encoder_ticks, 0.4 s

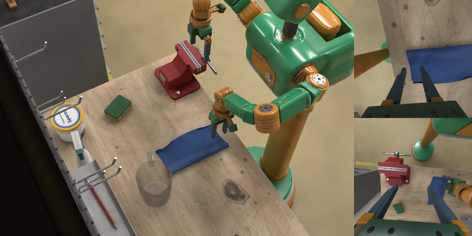R joints 147 47 -112 111 -48 98 -121, 284 -167 271, 0 0 -100, 0 100 0, 80. L joints 103 15 -119 108 94 -62 -2, 315 39 41, 1 0 -100, 100 -2 1, 36. Torso joints 867. Camera 900 786 1602, -26 -47 -84, -87 49 0
3724,2584,771,3310,1505,3161,673,80,3216,2220,697,3277,3115,1342,2025,36,867

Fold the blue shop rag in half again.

3724,2583,771,3310,1505,3161,673,80,3166,2192,673,3248,3070,1367,2046,36,867
